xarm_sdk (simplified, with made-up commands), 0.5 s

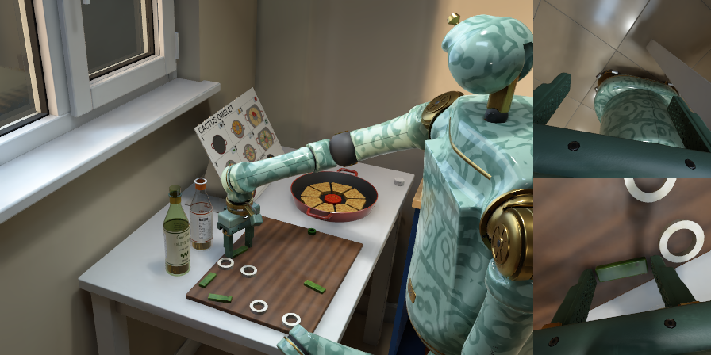R 528 -330 791, 0 -1 -100, 67 74 -1, 62. L 377 165 709, 0 0 -100, 0 -100 0, 110. Base. Camera 442 931 1662, 1 -89 -46, -100 -4 4
right.set_servo_cartesian([527.6, -330.0, 791.5, -179.6, 0.2, 137.8])
right.set_gripper_position(482)
left.set_servo_cartesian([377.0, 164.9, 709.3, -180.0, 0.1, 0.0])
left.set_gripper_position(850)
base.move(0.0, 0.0, 0.0)

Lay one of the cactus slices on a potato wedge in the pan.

right.set_servo_cartesian([526.9, -330.5, 788.1, -179.7, 0.2, 137.3])
right.set_gripper_position(444)
left.set_servo_cartesian([377.0, 165.0, 709.4, -180.0, 0.0, 0.0])
base.move(0.1, 0.1, 0.0)
